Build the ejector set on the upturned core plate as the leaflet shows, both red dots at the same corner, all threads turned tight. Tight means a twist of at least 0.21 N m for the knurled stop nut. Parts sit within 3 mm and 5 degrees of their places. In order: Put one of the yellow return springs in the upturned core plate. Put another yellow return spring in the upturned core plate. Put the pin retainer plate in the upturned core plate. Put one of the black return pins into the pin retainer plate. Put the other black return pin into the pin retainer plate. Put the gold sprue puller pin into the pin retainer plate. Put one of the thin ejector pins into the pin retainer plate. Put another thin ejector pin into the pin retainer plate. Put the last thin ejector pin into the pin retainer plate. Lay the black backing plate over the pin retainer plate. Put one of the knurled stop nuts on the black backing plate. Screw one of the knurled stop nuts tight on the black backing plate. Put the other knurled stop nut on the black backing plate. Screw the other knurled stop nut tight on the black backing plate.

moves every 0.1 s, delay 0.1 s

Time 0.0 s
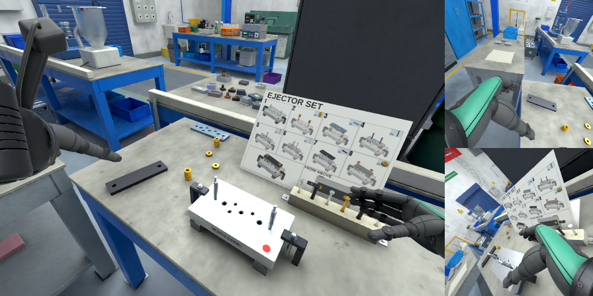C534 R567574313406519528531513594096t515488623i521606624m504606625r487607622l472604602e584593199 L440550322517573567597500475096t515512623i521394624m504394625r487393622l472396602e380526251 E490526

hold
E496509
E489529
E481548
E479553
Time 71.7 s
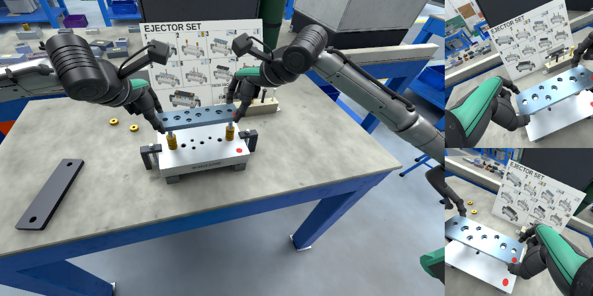C547 R510575358470595492476500597033t516514625i515581625m506545562r490543556l478542551e596558292 L464576345530595508525500403033t517485625i517419626m506455562r490457556l478458551e390530262 E485539

R505501500499502500500 L503500502498502500500
R505503500498502500500 L503502502
R503505500t503538489 L502504500
R501506499 L500506499500501500500
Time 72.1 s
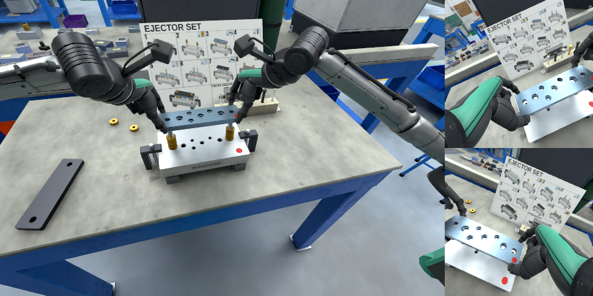C547 R511576358469595490478503598033t516514625i515581625m506545562r490543556l478542551e597559291 L465578346530595505523498403033t517485625i517419626m506455562r490457556l478458551e391531263 E485539

R501508499 L500508498
R501509499 L500509498
R501509499 L500509498
R501509499 L499509499
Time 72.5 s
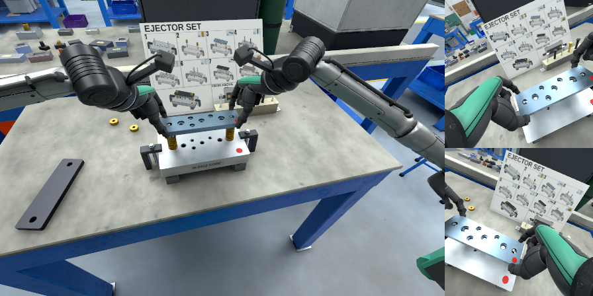C547 R511581358469595490478503598033t515515625i515581625m506545562r490543556l478542551e598560290 L466582346530595505523498403033t517485625i517419626m506455562r490457556l478458551e391533264 E485539

R501508499 L499509499e500502500
R501508499 L500507499e500501500
R501504499 L500503499e500501500
R501502499 L500501498e500501500
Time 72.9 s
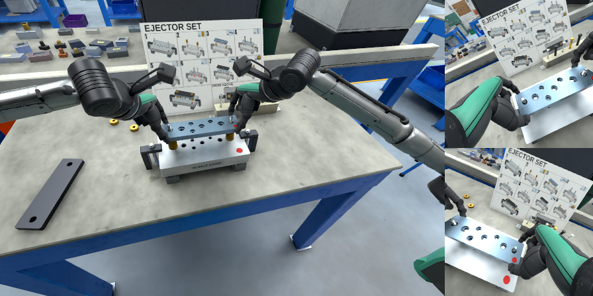C547 R511585358469595490478503598033t515515625i515581625m506545562r490543556l478542551e598561289 L465586346530595505523498403033t517485625i517419626m506455562r490457556l478458551e391534263 E485539

L500500498
hold
Lt503463489
hold
R501498499t503529493i503471494 L501499499t502472493i501530493
Rt501510499i501490499 Lt500490499i500510499
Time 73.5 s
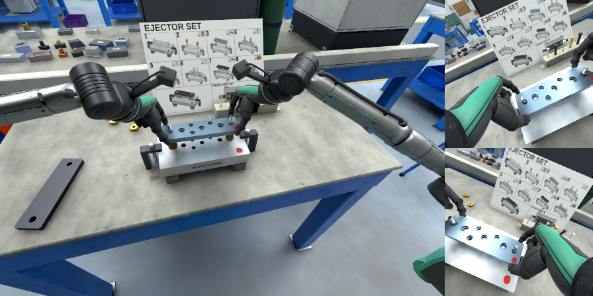C547 R511586358469595490478503598033t515515625i515581625m506545562r490543556l478542551e598561289 L465587346530595505523498403033t517485625i517419626m506455562r490457556l478458551e391534264 E485539

Rt500499500i500501500 Lt500501500i501500500
Rt500499500 Lt500501500i501499500
Rt500499500i500501500 Lt500501500i501498500
Rt500498500i500502500 Lt500501500i500498500
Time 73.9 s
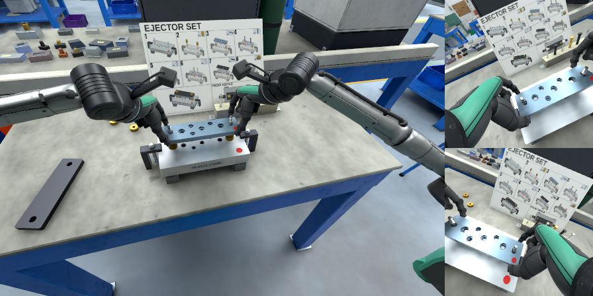C547 R511586358469595491479503598037t515512625i515583625m506545562r490543556l478542551e598561289 L466587347530595505523498403036t517487625i517416626m506455562r490457556l478458551e391534264 E485539

R500500499t500494500i500505500m500500502r500499501l500499501 Lt500506499i500495500m500501502r500501501l500501501
Rt500489500i500511500m500499506r500499502l501497503 Lt499512499i499489500m500501506r500501502l501502504
Rt500489500i500511500m500498507r500498506l501497504 Lt499512500i499490500r500500505l500501503
Rt500493500i500505500m500499507r500499504l501499505 Lt499507500i499495500m500500506r500501504l501502505
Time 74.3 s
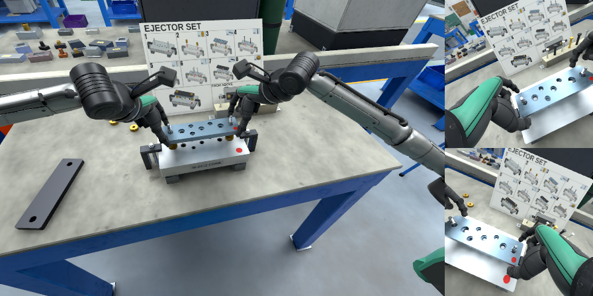C547 R511586358469595491479503598049t515504625i515592626m506544567r490542557l478540553e598561289 L466587347530595505523498403049t516496624i517407626m506456566r490458557l478459553e391534264 E485539

Rt500498500i500499500m500500505r500499506 Li499501500m500500506r500501506l500500503
Rm500501504r500499505l500500502 Lm500500505r500501505l500500503
Rr500499503l500500502 Li499502500r500501504l500500502
Rr500500502 Lr500500502
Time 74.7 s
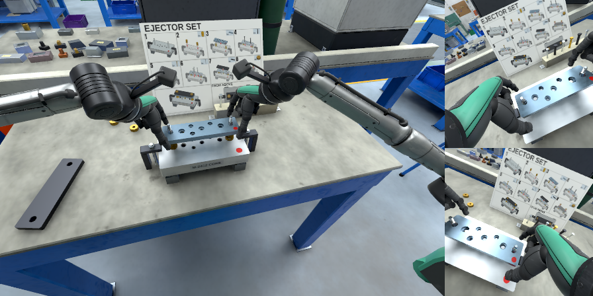C547 R511586358469595491479503598054t515500625i515593625m506543573r490540565l478539557e598561289 L466587346530595505523498403054t515500624i515406626m506456573r490459564l478460557e391534264 E485539

R502497500l500500502 L498497499m500500501r500500501l501500501
R510487502 L490487497l501500501
R518477505l501500501 L482476495
R521472506 L478471494
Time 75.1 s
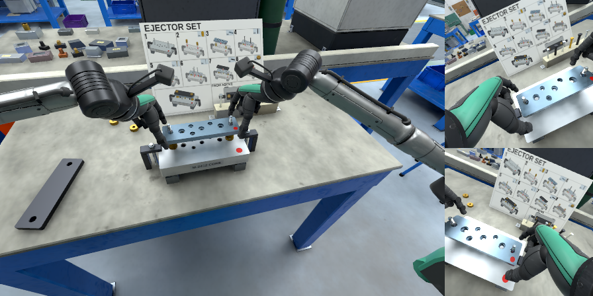C547 R514582359469595491479503598054t515500625i515593625m506544574r490540566l478539559e600559288 L463583346530595505523498403053t515500624i515407626m506456574r490460566l479460559e388532261 E485539

R521473505 L479473494l500501501e489487485
R513482503 L488483496
L496494499
hold
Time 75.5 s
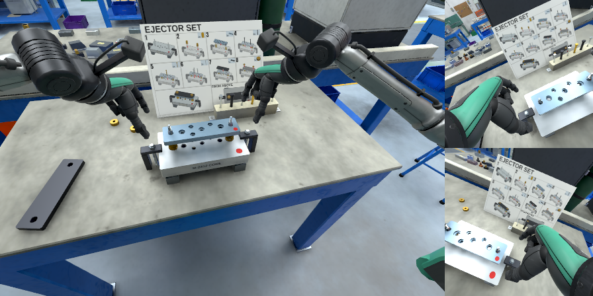C546 R521574361469595491478502598054t515500625i515593625m506544574r490540566l479539559e602556288 L456575344530595505523498403053t515500624i515407626m506456574r490460566l478461560e385530257 E485539

hold
hold
hold
R501499500 L501499500
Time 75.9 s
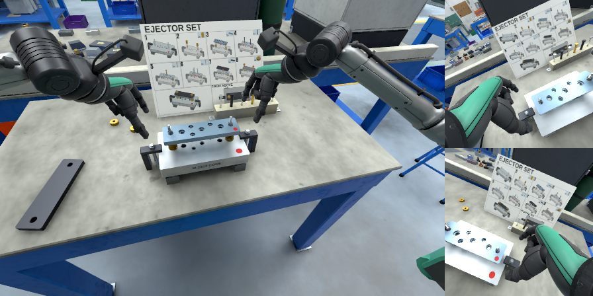C547 R521574361469595491478503598054t515500625i515593625m506544574r490540566l479539559e602556288 L456575344530595505523498403053t515500624i515407626m506456574r490460566l478461560e385529257 E485539

R502500500 L502499500
R501500500
hold
hold
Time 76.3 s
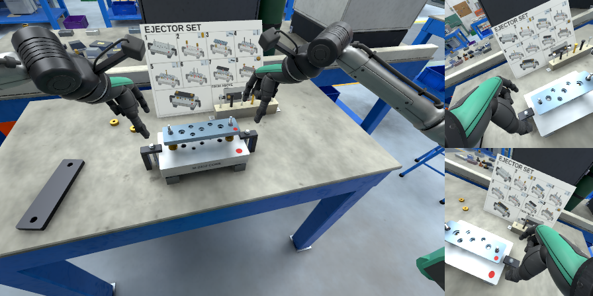C547 R521574361469595491478503598054t515500625i515593625m506544574r490540566l479539559e602556288 L456575344530595505523498403053t515500624i515407626m506456574r490460566l478461560e385529257 E485539

R500505515501508506500t500504500i500495500 L477495492502499494500
R499511531502517512500t500509500i500489500 L455491484504498488500
R497514536503520514500t500510500i500488500 L445490479505498485500
R497513535503520514500t500510500i500488500 L446490479504498485500
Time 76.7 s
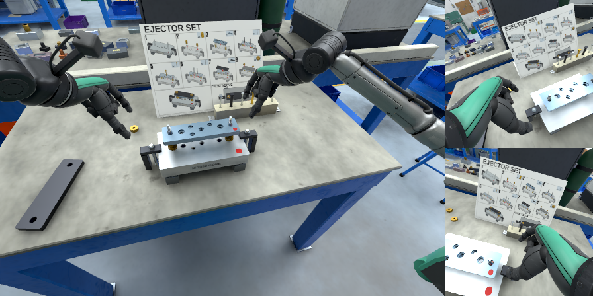C547 R521578372456590500497499600041t515508625i515583626m506544574r490540566l479539559e600560288 L441572339543590510525500403053t515500624i515407626m506456574r490460566l478461560e376532241 E485539

R498513536504521514500t500509500i500488500 L447490479504498485500
R499514537504521514500t500509500i500488500e486516504 L448490480504498485500
R498514537503521514500t500509500i500495500 L448490481505498485500
R497514536503521514500t500509500i500496500 L448490481505498485500
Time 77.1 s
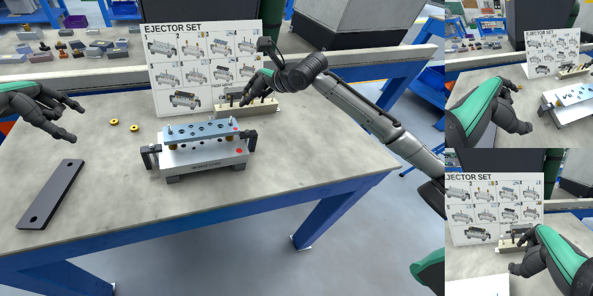C547 R520583388441578519528497596023t515519625i515570626m506544574r490540566l479539559e593566290 L419567331561577518528500404053t515500624i515407626m506456574r490460566l478461560e371533217 E485539

R497513536504521514500t500503499i500493499 L447490480504497485500
R497512533504519512500t501513497i502483496m500500498r500500498l500500498 L448490480504498485500
R498507521502512508500t500502499i500498499m500500501r499500500l500499500 L448490481505498486500
R500503508501505503500t500510498i500495498m500500499r500500499l500500499 L452490482505498487500
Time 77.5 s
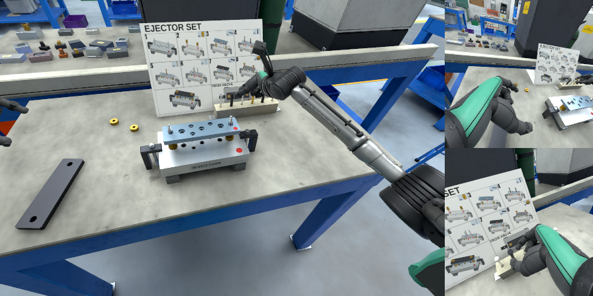C547 R519587402435566538551500586009t516528623i516561624m506544574r490540565l479539559e584573292 L393561322576559527533500406053t515500624i515407626m506456574r490460566l478461560e372532202 E485539

R501500502501502501500t499497501i498509502m500500501r500500501l500500501 L471493488503499491500
Ri499507502 L491497496
hold
R500500500
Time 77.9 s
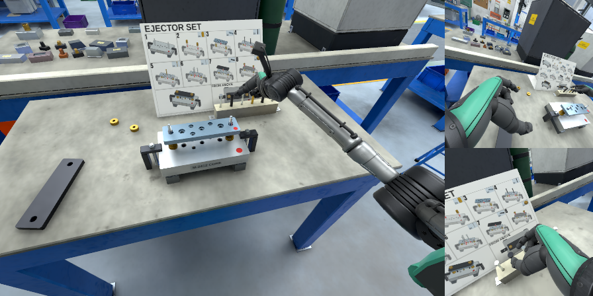C547 R519587402435566539552500586014t515527624i515567625m506544574r490540566l479539559e583574292 L389560320579554528533500406053t515500624i515407626m506456574r490460566l478461560e372532200 E485539

hold
hold
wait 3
L500501500
L500501500
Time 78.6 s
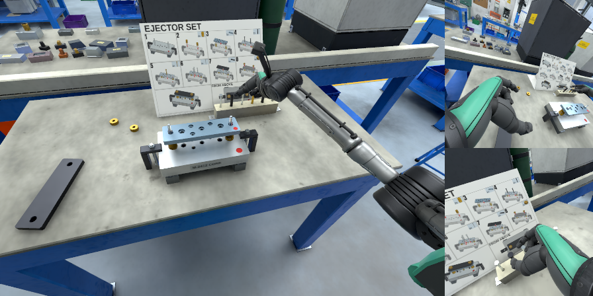C547 R519587402435566539552500586014t515526624i515567626m506544574r490540566l479539559e583574292 L389560320579554528533500406053t515500624i515407626m506456574r490460566l478461560e372532200 E485539

hold
R501500501
hold
R499501501
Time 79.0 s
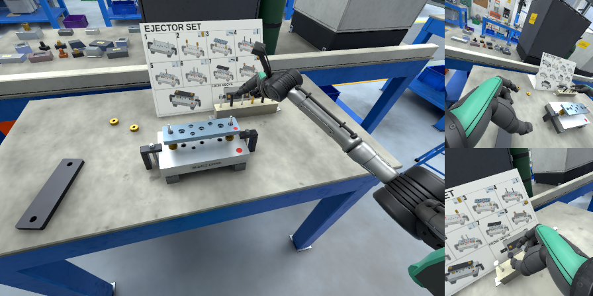C547 R519588402435566539552500586014t515526624i515567626m506544574r490540566l479539559e583574292 L389561320579554528533500406053t515500624i515407626m506456574r490460566l478461560e372532200 E485539

R493506503
R488511507
R489510507
R493506504
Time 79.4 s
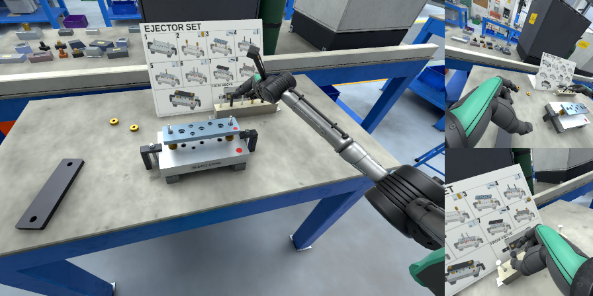C547 R515591405435566539552500586014t515526624i515567626m506544574r490540566l479539559e579575293 L389561320579554528533500406053t515500624i515407626m506456574r490460566l478461560e372532200 E485539

R497503501
hold
hold
hold
Rt501502500i500497500
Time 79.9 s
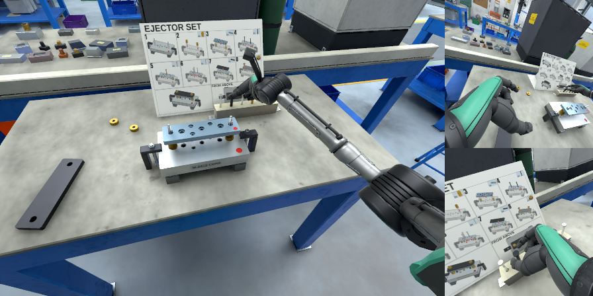C547 R514592405435566539552500586014t515526624i515567626m506544574r490540566l479539559e578575294 L389561320579554528533500406053t515500624i515407626m506456574r490460566l478461560e372532200 E485539

Rt500505500i500495500
Ri500494500
Rt500504500i500494500
Rt500503500i500494500
Rt500503500i501494500
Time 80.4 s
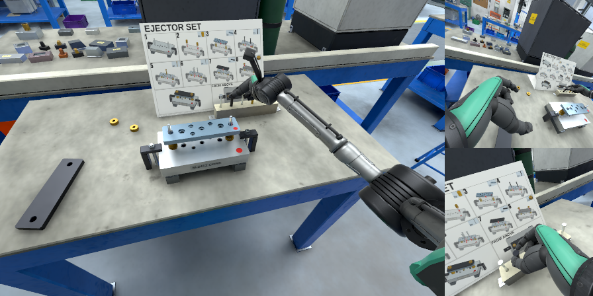C547 R514592405435566539552500586006t515531624i515561626m506544574r490540566l479539559e578575294 L389561320579554528533500406053t515500624i515407626m506456574r490460566l478461560e372532200 E485539

Rt500501500i500497499
Rt501508498i502492497m500500499r500500499l500500499
Rt501514496i502487495m500500497r500500497l501500497
Rt502516494i503485494
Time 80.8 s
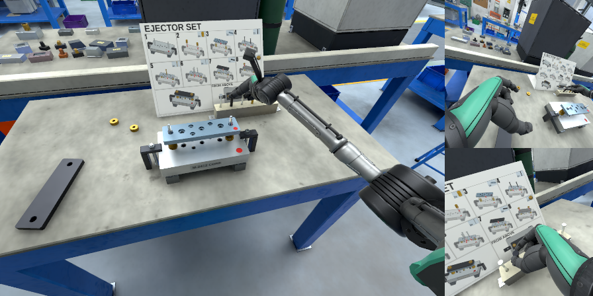C547 R514592405435566539552500586004t515532624i516558625m506544573r490540565l478539559e578575294 L389561320579554528533500406053t515500624i515407626m506456574r490460566l478461560e372532200 E485539

Rt502516495m500500497r500500497l501501497
Ri503484494m500500497r500500497
Rm500500497l500500498
Rm500500497r500500497l500500498
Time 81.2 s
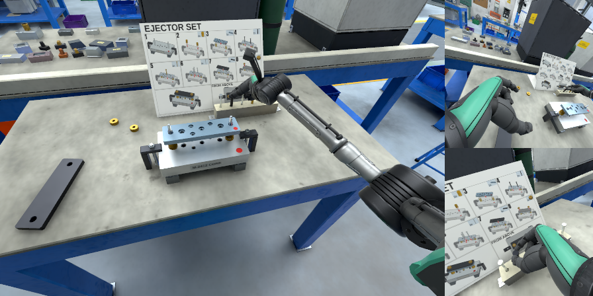C547 R515592405435566539552500586003t515533624i517558625m506544569r490540561l479540555e578575294 L389561320579554528533500406053t515500624i515407626m506456574r490460566l478461560e372532200 E485539

hold
Rm500500497r500501497l500501498
R500495500
R500490500m500500497r500501498l500501498
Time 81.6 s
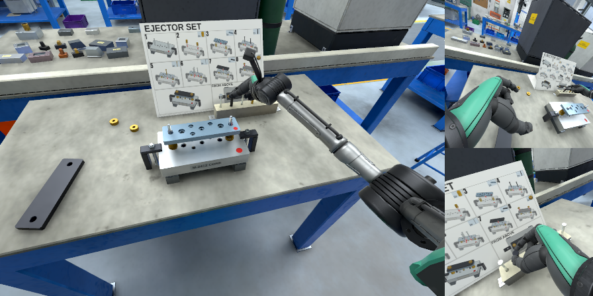C547 R514592405435566539552500586003t515533624i517558625m507544565r490541558l479541552e578575294 L389561320579554528533500406053t515500624i515407626m506456574r490460566l478461560e372532200 E485539

R501482500
R500473499e504490506
R497466496500497500500t503516495i501485494m500501499r499501499l500501499e506486507
R495462492500493500500
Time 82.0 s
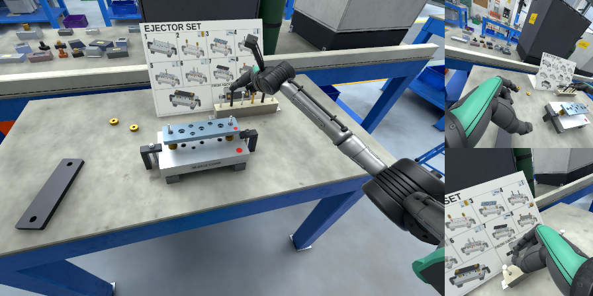C547 R514581404435566538550500586003t515533624i517558625m507544563r490541557l478541551e579571296 L389561320579554528533500406053t515500624i515407626m506456574r490460566l478461560e372532200 E485539

R491458485500488500500
R487456479500484500500
R485460477500482500500
R483465475500481500500
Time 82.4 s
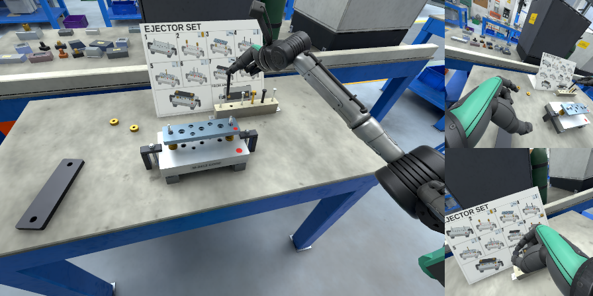C547 R508564396428566524531500595004t516533624i516558625m507545563r490542556l478542551e583565298 L389561320579554528533500406053t515500624i515407626m506456574r490460566l478461560e372532200 E485539

R482473474500481500500
R481481472500481500500
R481489471500481501500
R480494470500481501500
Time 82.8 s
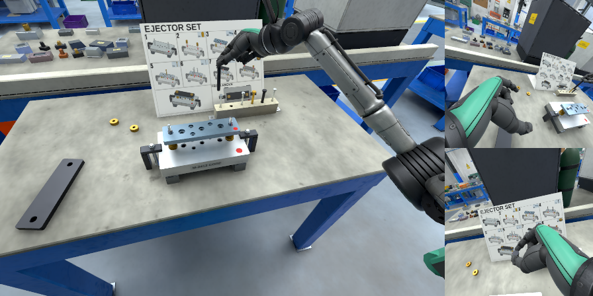C547 R500555383425566503504499600004t516533624i516558625m507545563r490542556l478542551e584563298 L389561320579554528533500406053t515500624i515407626m506456574r490460566l478461560e372532200 E485539

R480498470499481500500
R479499470499481500500
R479501470500481501500
R479504470500481501500
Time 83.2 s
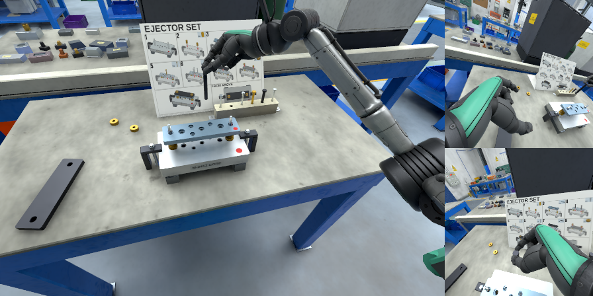C547 R490555370427566482476500597004t516533624i516558625m507545563r490542556l478542551e582564299 L389561320579554528533500406053t515500624i515407626m506456574r490460566l478461560e372532200 E485539

R480507470500481500500
R479511470500481500500
R479514471499481500500
R481514474499483500500
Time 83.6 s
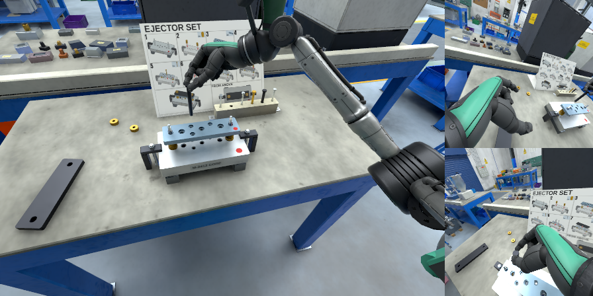C547 R481560356435566462450500586004t516533624i516558625m507545563r490542556l478542551e578567299 L389561320579554528533500406053t515500624i515407626m506456574r490460566l478461560e372532200 E485539

R488509483500490500500e495502501
R496503493500496500500
hold
R500500500
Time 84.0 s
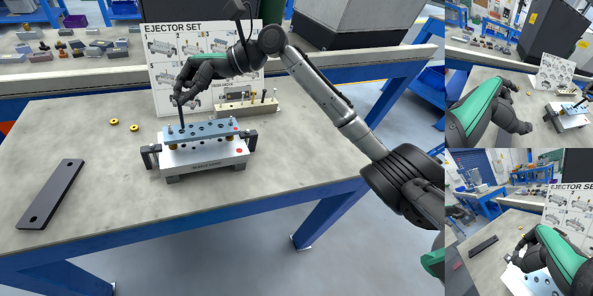C547 R478562351439566456441500581004t516533624i516558625m507545563r490542556l478542551e577568299 L389561320579554528533500406053t515500624i515407626m506456574r490460566l478461560e372532200 E485539

hold
hold
hold
R500502500
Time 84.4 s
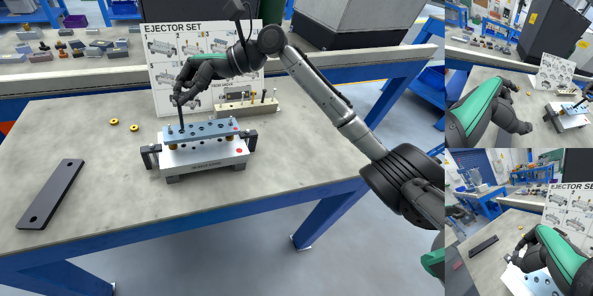C547 R478562352439566456442500581004t516533624i516558625m507545563r490542556l478542551e577568299 L389561320579554528533500406053t515500624i515407626m506456574r490460566l478461560e372532200 E485539

R499505501
R498506501
R497506501
R498506500
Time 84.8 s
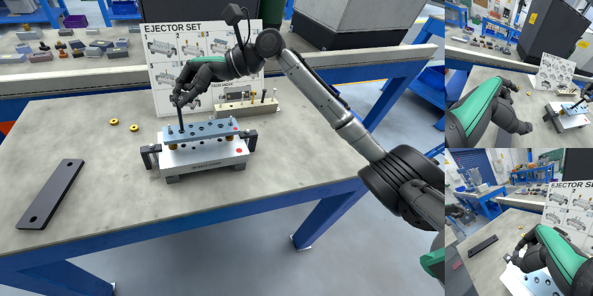C547 R477565352439566456441500581004t516533624i516558625m507545563r490542556l478542551e576569299 L389561320579554528533500406053t515500624i515407626m506456574r490460566l478461560e372532200 E485539

R500506500
R501506500
R501505500
R500503500
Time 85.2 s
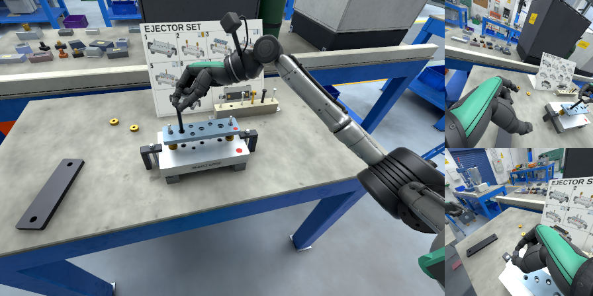C547 R477568352439566456442500581004t516533624i516558625m507545563r490542556l478542551e576570298 L389561320579554528533500406053t515500624i515407626m506456574r490460566l478461560e372532200 E485539

R500501500
hold
R500500500
hold
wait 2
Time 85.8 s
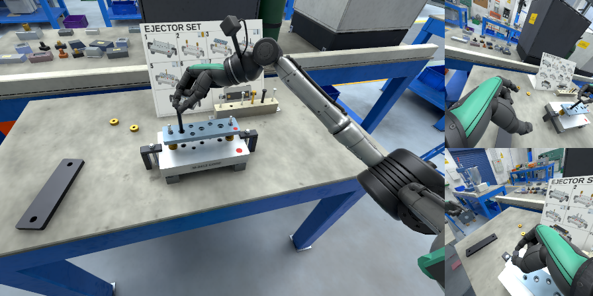C547 R477568352439566456442500581004t516533624i516558625m507545563r490542556l478542551e576570298 L389561320579554528533500406053t515500624i515407626m506456574r490460566l478461560e372532200 E485539

R501504498
R501509497
R501514498
R500518499
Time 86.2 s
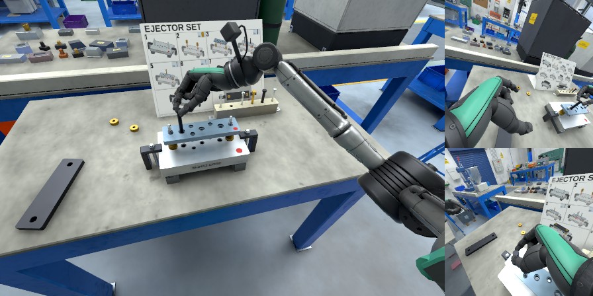C547 R477573351439566456442500581004t516533624i516558625m507545563r490542556l478542551e577571297 L389561320579554528533500406053t515500624i515407626m506456574r490460566l478461560e372532200 E485539

R500519500500500501500
R500519500
R501518500
R500517499
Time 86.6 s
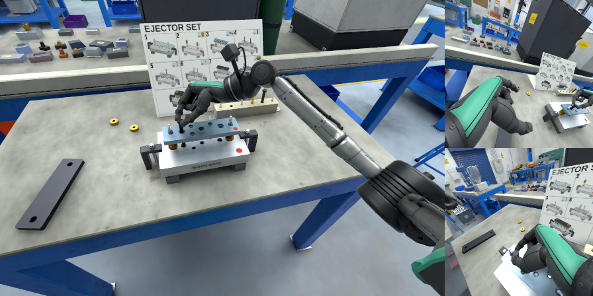C547 R478580352439566456441500581004t516533624i516558625m507545563r490542556l478542551e577575294 L389561320579554528533500406053t515500624i515407626m506456574r490460566l478461560e372532200 E485539

R500513499
R500510500
Rt501516495r500501500
hold
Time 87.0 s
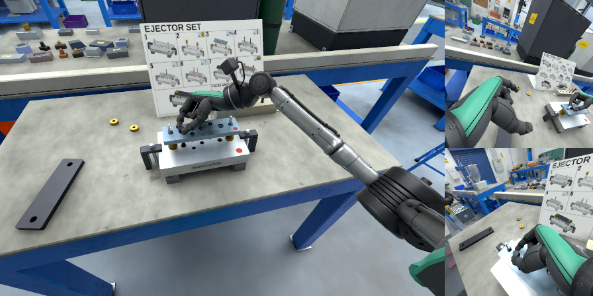C547 R477585352439566456441500581004t516533624i516558625m507545563r490542556l478542551e577576293 L389561320579554528533500406053t515500624i515407626m506456574r490460566l478461560e372532200 E485539

hold
Rt500508498i501492498
Rt501500500i500499500r500499500
Rt500499500i500501500
Rt500498500i500501500
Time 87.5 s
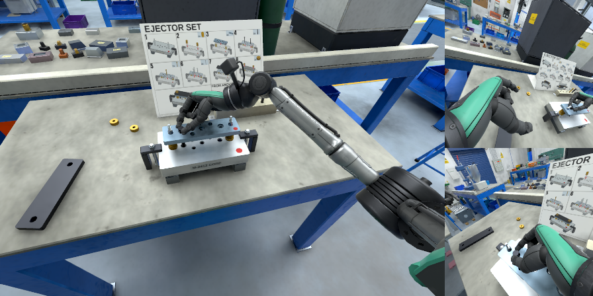C547 R477584352439566456441500581005t516531624i516558626m507545563r490542556l478542550e577576293 L389561320579554528533500406053t515500624i515407626m506456574r490460566l478461560e372532200 E485539

Rt500498500i500502500
Rt500498500i500503500
Rt499493500i499510500m500498503r500500503l500498503
Rt499492500i499511499m500499503r500499503l500499503
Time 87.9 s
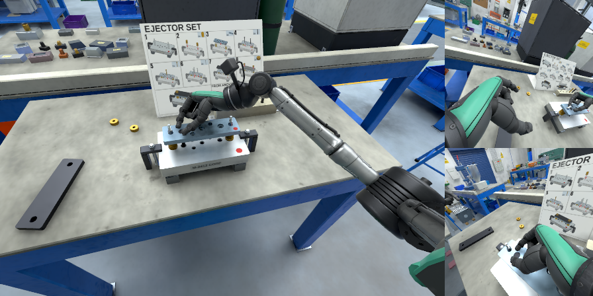C547 R477585352439566456441500581008t516529624i516561626m507545563r490542556l478542551e577576293 L389561320579554528533500406053t515500624i515407626m506456574r490460566l478461560e372532200 E485539

Ri499510499m500499507r500499507l501498506
Rt498495500m500500506l501499503
Rt498500500m500500507r500500506l501499505
Rt499505499i500499500r500500503
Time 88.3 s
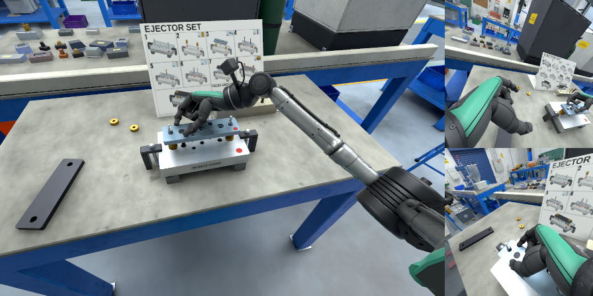C547 R477585352439566456441500581020t516523624i515572624m507543571r490540563l479540556e577576293 L389561320579554528533500406053t515500624i515407626m506456574r490460566l478461560e372532200 E485539

Rt500510499i501493500m499500500r500500499l500500501
Rt500508499i501494500m500500497r500500497l501500497
R502493501500501500500
R504480503500502500500t499504499i500496499m500500497r500500497l501501498
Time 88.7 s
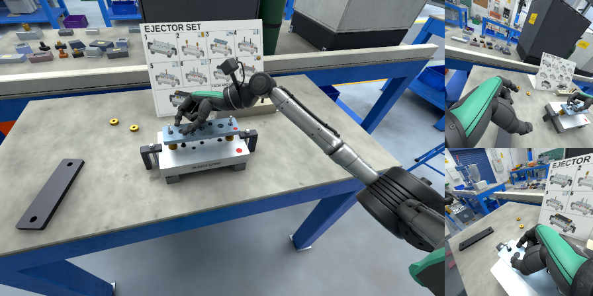C547 R478585352439566456442500581009t516531623i516566625m506543571r490540563l479539557e577576293 L389561320579554528533500406053t515500624i515407626m506456574r490460566l478461560e372532200 E485539

R515478512500507500500i500496499m500500497r500500497l500500498
R532491524500514500500t499494501i499502501m500499503r500500502l500500502
R543503533500520500500m500500506
R546507536500522500500
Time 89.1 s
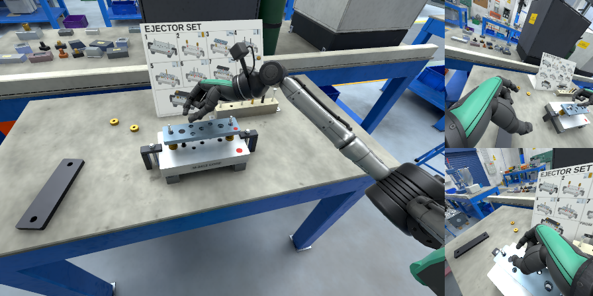C547 R487579359433566466454500589009t515530623i516566625m507542571r490540563l479539556e584573292 L389561320579554528533500406053t515500624i515407626m506456574r490460566l478461560e372532200 E485539

R546507536500522500500m500501502r500500502l500500502e523493489
R545508536500522500500r500500502
R545508536500522499500 L500500500
R545508535500522499500l500500501
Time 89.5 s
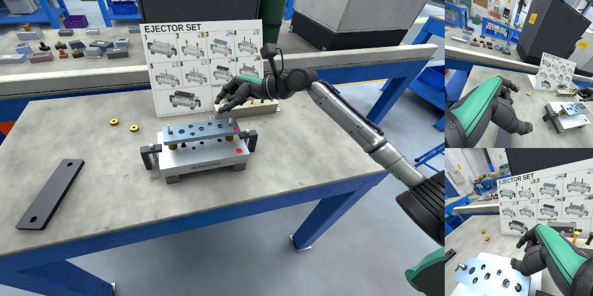C547 R507582376425566490486500599014t515526624i515567625m507543574r490540565l479539559e592571287 L389561320579554528533500406053t515500624i515407626m506456574r490460566l478461560e372532200 E485539

R544506535500522500500
R544507536500522500500
R544508536500522500500
R544508536500522499500
